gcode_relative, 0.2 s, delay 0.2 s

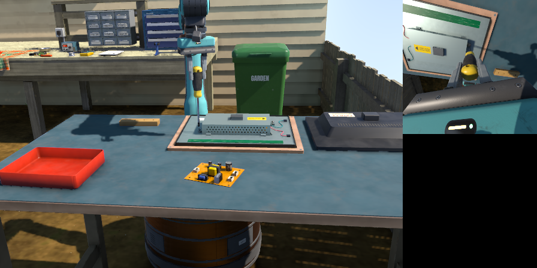R 490 71 1061, -1 0 -100, 39 -92 0, 31. Base. Camera 1706 240 1296, -93 -12 -33, -12 99 -4

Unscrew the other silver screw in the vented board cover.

G91 G1 X0.1 Y-0.5 Z-3.7 A0.0 B0.0 C0.0 S0.0
